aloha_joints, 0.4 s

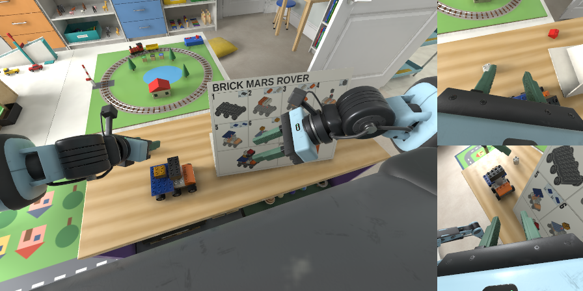R joints 90 81 -75 141 -94 39 -9, 379 -188 186, 30 67 -68, 91 -42 -1, 41. L joints 112 41 -105 119 -143 54 69, 536 92 121, 60 -33 -73, -49 -87 0, 53. Torso joints 410. Base. Camera 180 -22 545, 54 -17 -82, -30 -95 0
[1.951, 0.713, -1.833, 2.078, -2.500, 0.936, 1.210, 0.49, 1.566, 1.420, -1.307, 2.466, -1.646, 0.683, -0.151, 0.38, 0.410, 0.000, 0.000, 0.000]

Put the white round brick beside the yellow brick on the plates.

[1.997, 0.753, -1.987, 1.822, -2.291, 0.464, 0.783, 0.49, 1.567, 1.420, -1.306, 2.466, -1.645, 0.684, -0.151, 0.38, 0.410, 0.000, 0.000, 0.000]
